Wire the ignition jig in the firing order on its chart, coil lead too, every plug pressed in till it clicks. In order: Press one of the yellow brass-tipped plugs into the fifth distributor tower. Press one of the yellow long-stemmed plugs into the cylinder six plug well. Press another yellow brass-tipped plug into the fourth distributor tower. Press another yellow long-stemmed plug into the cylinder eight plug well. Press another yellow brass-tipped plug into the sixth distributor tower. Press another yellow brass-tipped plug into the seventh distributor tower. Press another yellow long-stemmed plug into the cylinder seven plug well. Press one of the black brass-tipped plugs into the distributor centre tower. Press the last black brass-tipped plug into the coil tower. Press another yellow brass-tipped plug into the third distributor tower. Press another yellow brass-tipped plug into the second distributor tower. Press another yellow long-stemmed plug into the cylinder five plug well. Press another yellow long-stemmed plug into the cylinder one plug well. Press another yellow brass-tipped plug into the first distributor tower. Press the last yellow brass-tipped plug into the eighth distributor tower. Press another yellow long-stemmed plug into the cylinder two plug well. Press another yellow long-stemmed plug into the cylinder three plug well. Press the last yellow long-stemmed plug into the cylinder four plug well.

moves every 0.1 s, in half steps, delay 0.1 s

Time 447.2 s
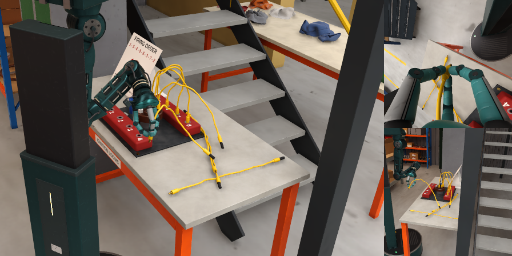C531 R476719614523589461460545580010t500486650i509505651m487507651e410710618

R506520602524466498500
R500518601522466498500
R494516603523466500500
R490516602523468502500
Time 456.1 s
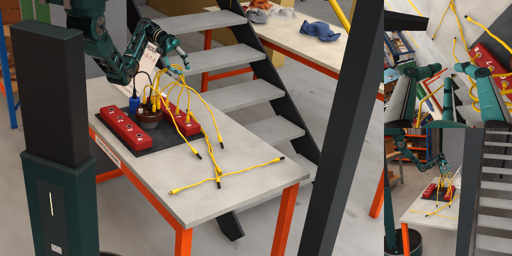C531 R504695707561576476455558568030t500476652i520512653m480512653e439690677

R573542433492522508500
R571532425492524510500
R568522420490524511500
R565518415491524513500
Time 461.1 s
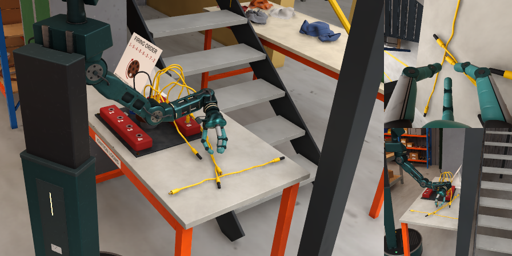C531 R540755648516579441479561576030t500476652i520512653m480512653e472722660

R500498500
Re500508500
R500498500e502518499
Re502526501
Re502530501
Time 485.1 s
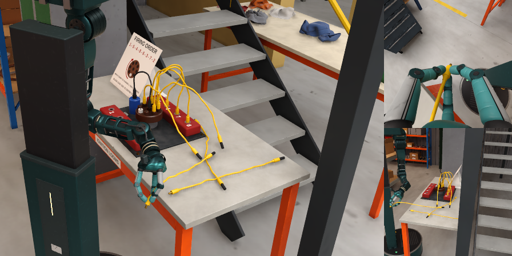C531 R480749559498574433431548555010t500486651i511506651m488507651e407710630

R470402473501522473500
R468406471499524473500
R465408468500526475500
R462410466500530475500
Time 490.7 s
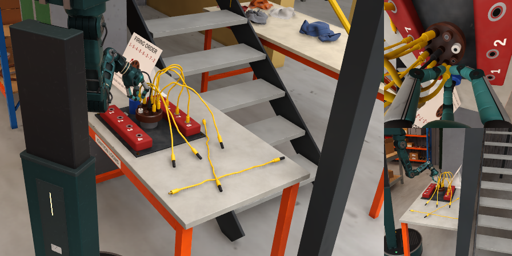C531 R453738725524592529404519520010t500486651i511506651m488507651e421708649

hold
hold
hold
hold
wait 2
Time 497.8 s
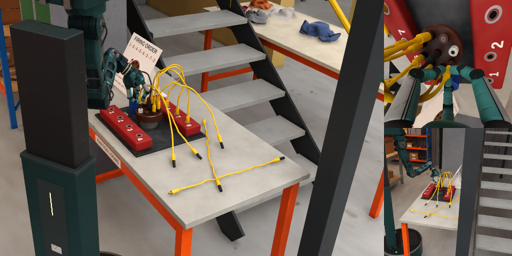C531 R453742725521595522403517519010t500486651i511506651m488507651e421706652

R500510500
hold
hold
hold
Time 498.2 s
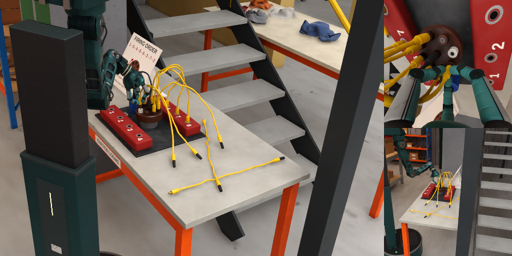C531 R453743725522595522403517519010t500486651i511506651m488507650e421707652

hold
R498506501
R498510501
R500514500
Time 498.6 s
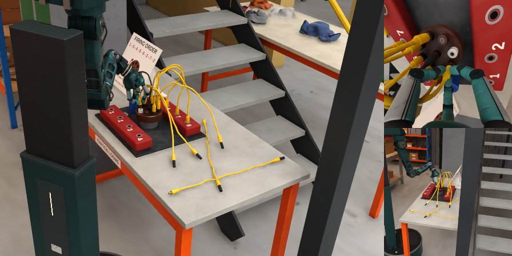C531 R453743725522595522403517519010t500486651i511506651m488507650e421707652

R500520500
R500524500
R500526500
R501526502
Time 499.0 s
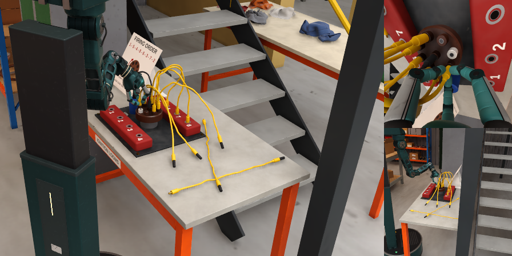C531 R453744725522595523403518519009t500486651i510506650m488507650e421707651

R501524502
R501528502
hold
R501528502
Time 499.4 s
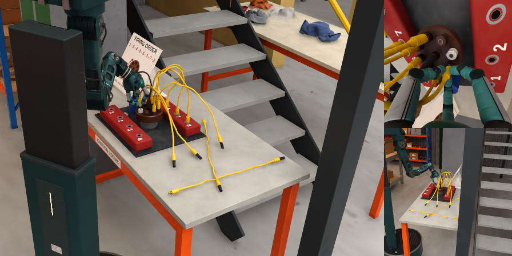C531 R453745725522595523404518519009t500486651i510506650m488507650e421707651

hold
Ri471483477
hold
R501526502497500503500i472484478m529483478
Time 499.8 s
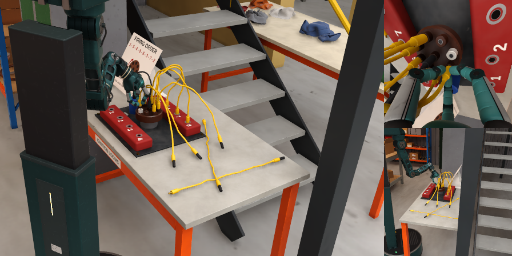C531 R453745725522595523404518519009t500486651i510506650m488507650e421707651

R501518502t500517491i479488486m522488486
R501510502t500503498i495497497m506497497
R500506500t500493502i507504502m494503502
R500502500t500492502i509505502m492504502
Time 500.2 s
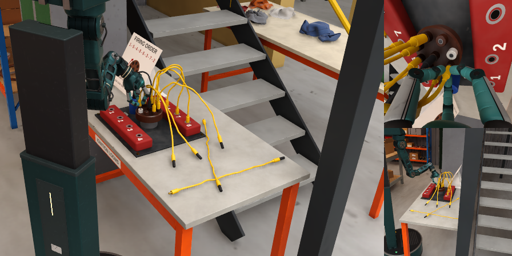C531 R453745725521595522403517519012t500485651i511507651m488507650e421707652

R500500500t500492502i509505502m492505502
R500494500t500497500i505503501m495503501
R495486495m499501501
R489474490i499500500m501500500
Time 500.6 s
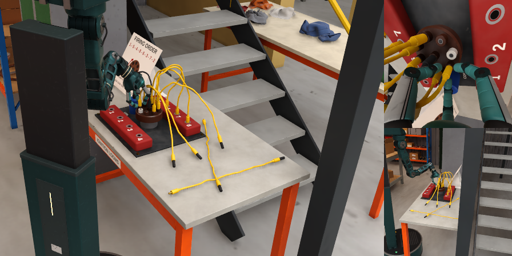C531 R453745725521595522403517519029t500477653i520511652m480512653e421707651

R485462483
R482452480
R480448478
R480446478t500499500i501501500m499500500
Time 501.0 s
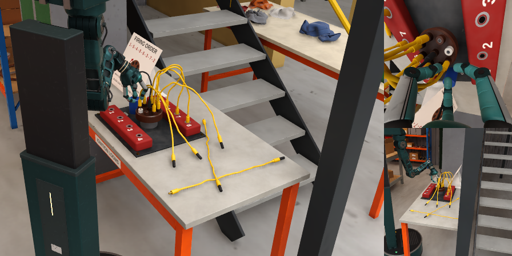C531 R449736722521595522403517519028t500478652i519511652m481511653e420707650

R480442489503500497500
R480436503507498496500
R482426527513496495500
R485420545517496495500
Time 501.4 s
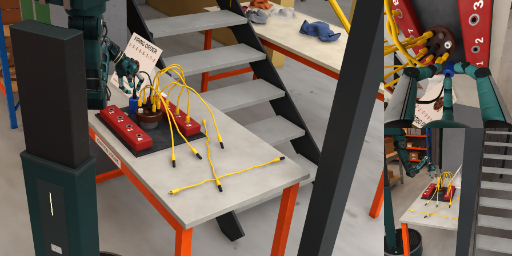C531 R445724720523594526403518519029t500477652i520512652m480511653e419707652

R491418560518498497500
R497422567518500499500
R504426571519502503500
R509430572522502505500
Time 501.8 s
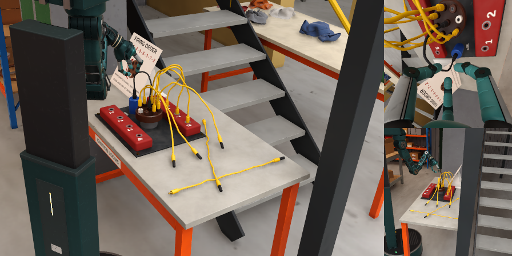C531 R444707733524589538404517520030t500477652i520512652m480512653e417702663

R511436565520502505500
R510446553518500506500
R508458539516500504500
R505468526513500503500
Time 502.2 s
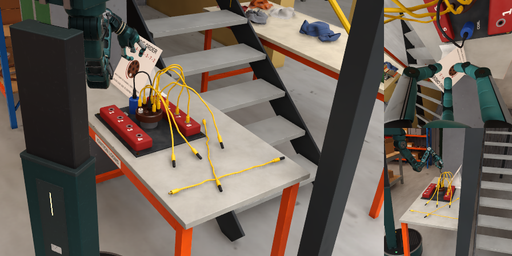C531 R445694746521585549403510523030t500477652i520512652m480512653e418695675

R502482514
hold
hold
hold
B504500500
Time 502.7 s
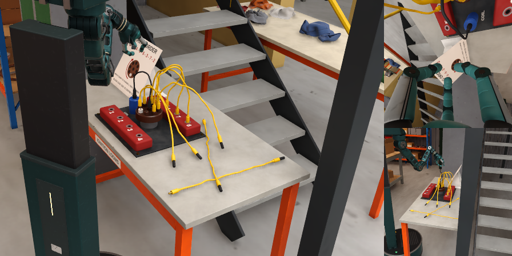C531 R446691749520582553403509523030t500477652i520512652m480512653e419693677

B515500501
B531500503
B546501508
B554501510
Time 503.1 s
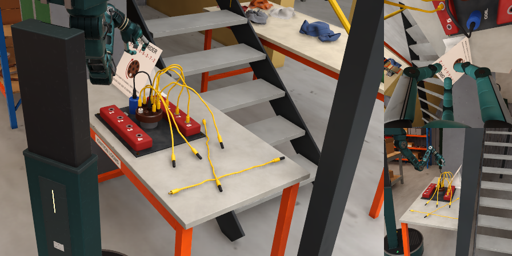C531 R449690752521582553403509524030t500477652i520512652m480512653e421693683

B557501508
B553501506
R498496494 B543501506
B528501504
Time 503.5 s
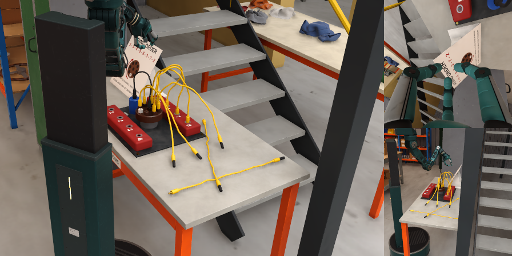C531 R456692777519583553403509522030t500477652i520512652m480512653e429693703

hold
hold
hold
hold
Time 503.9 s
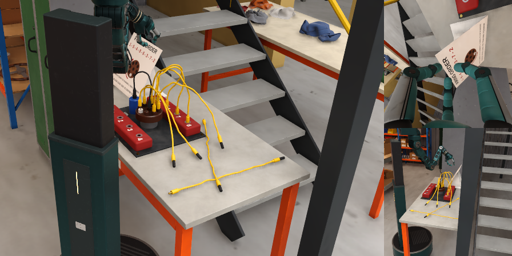C531 R457691783519583553403509521030t500477652i520512652m480512653e431693710

hold
hold
hold
hold
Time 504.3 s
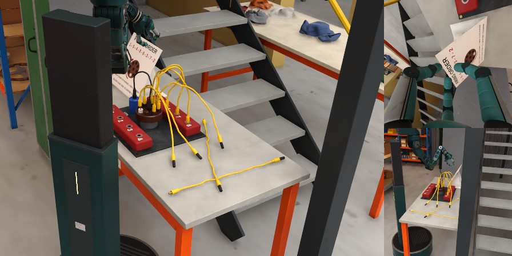C531 R457691782519582553403509522030t500477652i520512652m480512653e431693710

hold
R522498490498504499500
R550498485495508497500
R579496477493512496500
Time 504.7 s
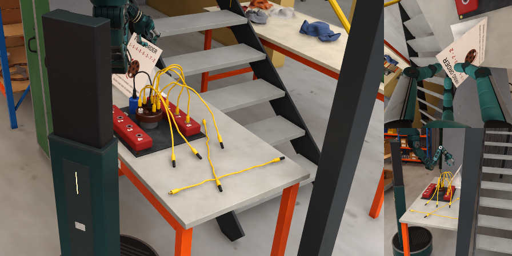C531 R459691781520583553403509522030t500477652i520512652m480512653e432693710

R595494469491514496500
R602494463489516497500
R601494459488516495500
R599494453488516495500
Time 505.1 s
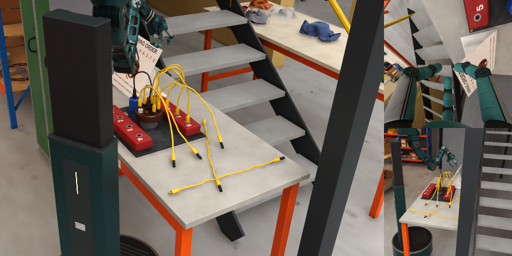C531 R477690775526585545406513531030t500477652i520512652m480512653e440692711

R596494448488516495500
R592498443488516495500
R589502437486516495500
R583506429487516497500
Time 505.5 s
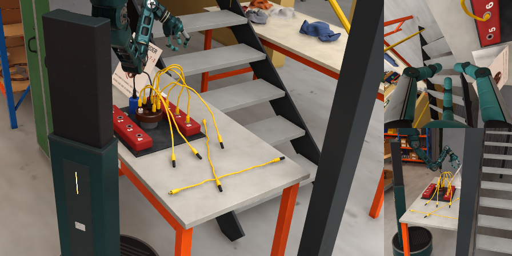C531 R497689765534588534410519540030t500477652i520512652m480512653e449692710

R573510423485516500500
R560518414485516500500
R548526409484516500500
R535534404482516503500
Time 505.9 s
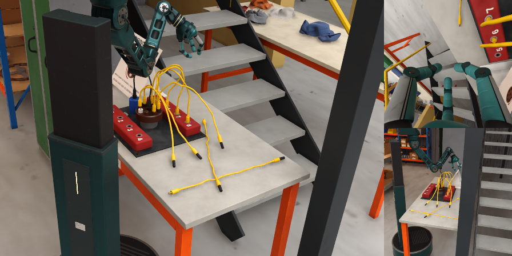C531 R513692748537590522415524547030t500477652i520512652m480512653e457693705

R524538403481518505500
R513542401481518507500
R507546401482518509500
R499550403482516511500
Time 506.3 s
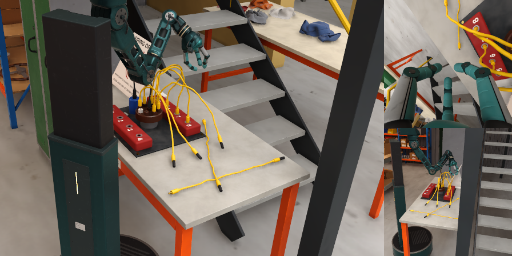C531 R519699728536593506420527554030t500477652i520512652m480512653e459698696

R496550404482516511500
R492552405480516511500
R490554407480516511500
R487556410479516514500
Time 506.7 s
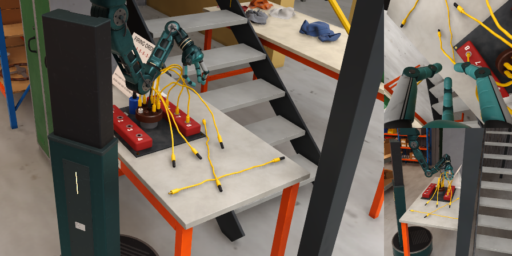C531 R518710707528595490425529559030t500477652i520512652m480512653e456703685

R483560411479516516500
R480566416477516516500
R477570421477516516500
R475574428476516519500
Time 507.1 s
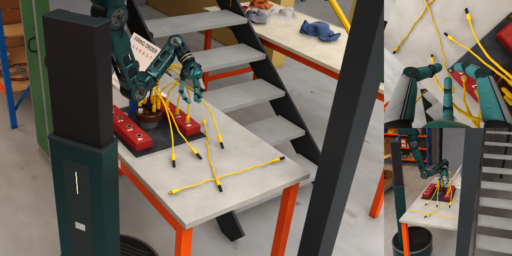C531 R514722689516595473428530563030t500477652i520512652m480512653e452707676

R473578437473516522500
R472578447471516522500
R471576454470516520500
R472572458470514518500
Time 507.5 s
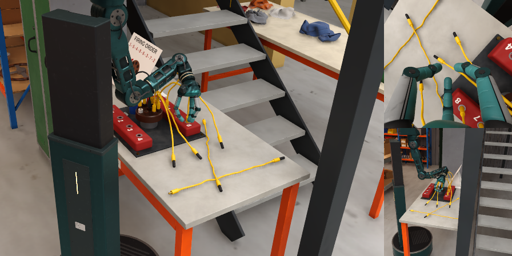C531 R508738674498589455431532566030t500477652i520512652m480512653e449709671

R476566463469512516500
R482554472473510513500
R488540478478508510500
R492526486483504507500
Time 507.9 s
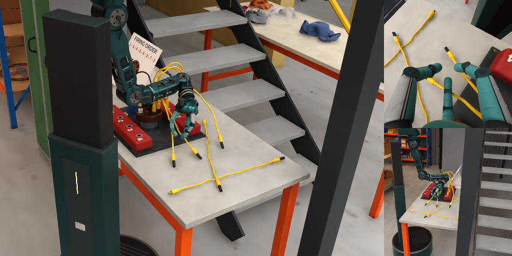C531 R503751666483576438433538564030t500477652i520512652m480512653e450708671

R496516491489502505500
R499508496
R500504500498502501500
R500502500
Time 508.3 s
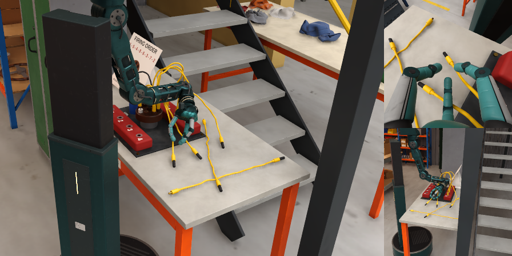C531 R502755664479570432433541562030t500477652i520512652m480512653e452707673

hold
hold
R495510489500502494500
R490522478498506486500
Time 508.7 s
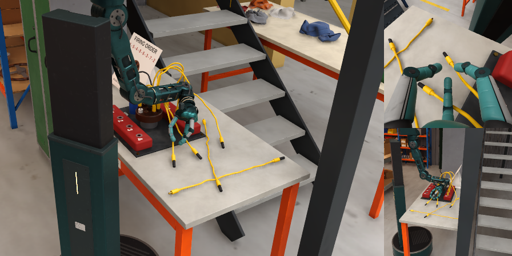C531 R502755664478570431434541563030t500477652i520512652m480512653e453707673

R487532466496510476500
R485538460497512472500
R485538465498510476500
R487534474497506482500
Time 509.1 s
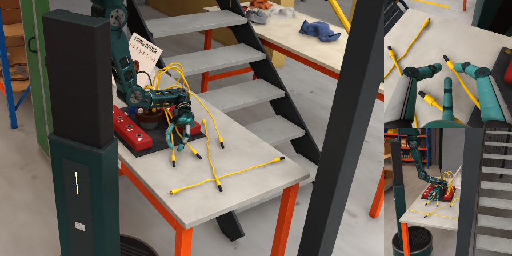C531 R499761657484571431444551566030t500477652i520512652m480512653e449708670

R490528484497504490500
R492522492
R495516497
R496510499
